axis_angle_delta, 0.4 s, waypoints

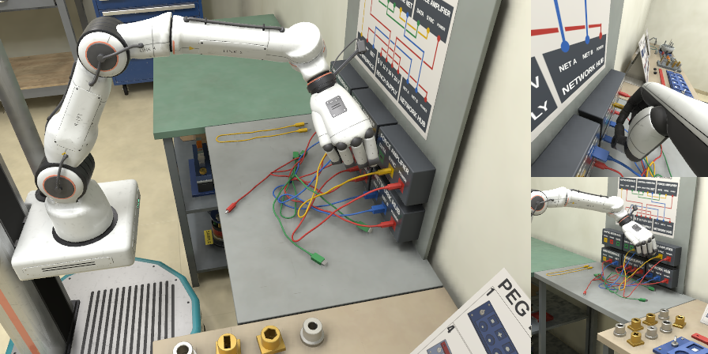R 770 -173 162, 39 1 -92, 3 -100 0, 0, tips 24 56 154, 27 74 157, 10 62 96, -14 59 85, -30 57 78. Base. Camera 428 -953 775, 11 78 -62, 99 -16 -3

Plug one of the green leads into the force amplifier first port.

position: 0.3 0.0 0.0; rotation: 0.18 -0.88 -0.44 0.1; thumb: 0.0 0.1 -0.1; index: 0.1 -0.1 -0.1; middle: 0.0 0.0 0.0; ring: 0.0 0.0 0.1; little: 0.1 0.0 0.0
base: 0.0 0.0 0.0
